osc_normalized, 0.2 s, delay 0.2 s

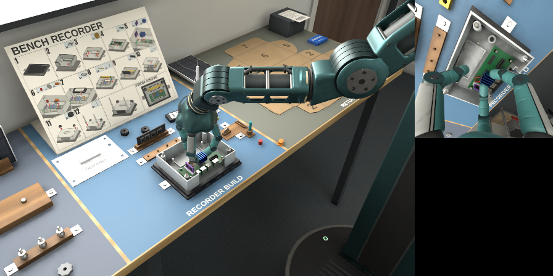R 383 -430 856, -1 1 -100, 1 100 1, 38, tips 0 -41 153, 19 11 153, -17 10 153. Base. Camera 846 68 1486, -54 -54 -65, -71 70 1

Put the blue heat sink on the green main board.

[-0.001, 0.000, -0.024, 0.000, 0.000, 0.000, 0.68, 0.000, 0.000, 0.000, 0.000, 0.000, 0.000, 0.000, 0.000, 0.000, 0.000, 0.000, 0.000]
